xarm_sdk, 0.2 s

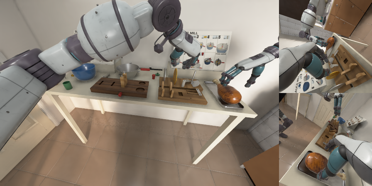R 723 -551 123, 1 0 -100, 16 99 0, 99, tips 22 -2 153, 33 117 154, 9 118 155. L 722 -202 236, 60 -11 -79, 18 98 0, 26, tips 22 -35 153, 34 -81 155, 9 -82 154. Base. Head 0 36. Camera 265 0 395, 80 0 -59, 0 -100 0
right.set_servo_cartesian([722.9, -550.6, 122.8, 179.8, 0.6, 170.6])
right.set_gripper_position(710)
right.move_thumb(21.8, -2.3, 153.2)
right.move_index(33.4, 117.3, 154.3)
right.move_middle(9.2, 117.7, 154.8)
left.set_servo_cartesian([722.4, -201.8, 236.2, -180.0, 37.8, 169.6])
left.set_gripper_position(187)
left.move_thumb(21.7, -35.0, 153.1)
left.move_index(33.6, -81.4, 154.5)
left.move_middle(9.2, -81.7, 154.4)
base.move(0.0, 0.0, 0.0)
head.move(0.0, 36.5)

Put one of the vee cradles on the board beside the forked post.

right.set_servo_cartesian([722.8, -550.6, 123.1, 179.8, 0.6, 170.5])
right.move_thumb(21.8, -2.2, 153.2)
right.move_index(33.4, 117.4, 154.3)
right.move_middle(9.2, 117.9, 154.8)
left.set_servo_cartesian([722.9, -201.9, 200.7, -179.9, 37.8, 169.6])
left.move_thumb(21.7, -35.1, 153.1)
left.move_index(33.6, -81.7, 154.5)
base.move(0.0, -0.1, 0.0)
